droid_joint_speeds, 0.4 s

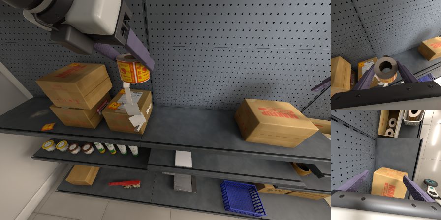R joints 105 63 -85 49 -91 91 80, 552 -599 1106, 31 3 -95, -95 8 -31, 128. L joints 113 43 -63 125 -96 96 66, 443 109 1275, 72 -22 -66, -29 -96 0, 77. Torso joints 393. Base. Head 5 41. Camera 154 6 1370, 75 6 -66, 8 -100 0

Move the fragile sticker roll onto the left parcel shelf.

[-0.01, 0.01, 0.00, 0.00, 0.00, -0.01, 0.00, 0.00, -0.09, 0.76, 0.27, 0.10, 0.49, -0.02, -0.63, 0.43, 0.004, 0.000, 0.000, 0.000, 0.00, 0.00]
